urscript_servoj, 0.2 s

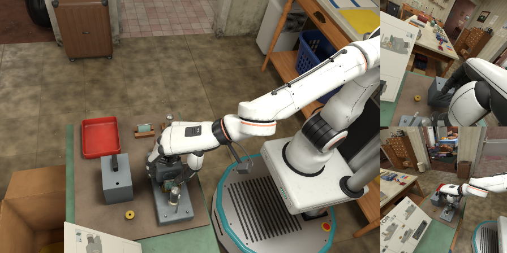R joints -14 -7 115 -50 36 57, 643 86 182, 27 7 -96, 90 -36 23, 30, tips 21 31 176, 22 102 178, 9 62 105, -14 57 93, -30 55 84. Torso joints 320. Base. Camera 760 455 893, -25 -57 -78, -96 26 11
servoj([-0.2419, -0.1276, 2.0084, -0.8779, 0.6210, 0.9924])
rq_move(199)
set_thumb([0.021, 0.031, 0.176])
set_index([0.022, 0.102, 0.178])
set_middle([0.009, 0.062, 0.105])
set_ring([-0.014, 0.057, 0.093])
set_little([-0.030, 0.055, 0.084])
set_torso([0.320])
set_base([0.000, 0.000, 0.0000])

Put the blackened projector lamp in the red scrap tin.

servoj([-0.3170, -0.1725, 2.0723, -1.0445, 0.6904, 1.2025])
rq_move(198)
set_thumb([0.021, 0.030, 0.177])
set_index([0.022, 0.103, 0.179])
set_ring([-0.014, 0.057, 0.094])
set_little([-0.030, 0.056, 0.084])
set_base([0.000, 0.000, 0.0003])
